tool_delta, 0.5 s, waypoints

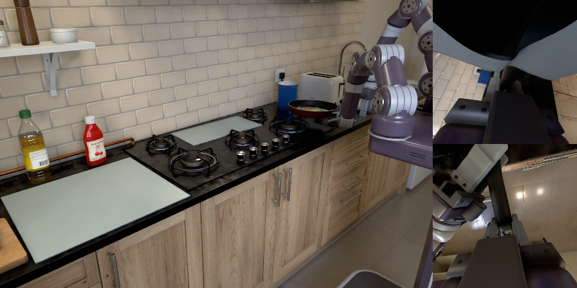R 690 478 1529, -2 100 3, 75 0 66, 32. L 618 502 1624, 26 14 96, 17 97 -19, 22. Base. Camera 1523, -1 38 93, 100 2 0

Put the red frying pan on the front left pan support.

R500500502500500500490 L501497499501501501478 B512641500
